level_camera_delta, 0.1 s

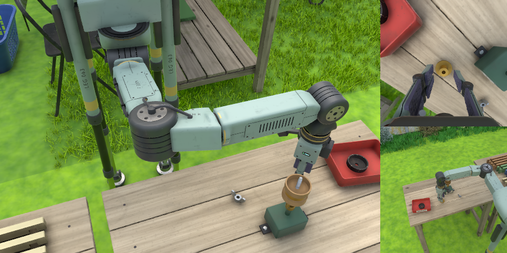R 286 758 556, 0 100 0, -49 0 -87, 44. Base. Camera 808, 0 72 69, 100 0 0

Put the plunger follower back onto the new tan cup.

R499512500500500500487 B500500500
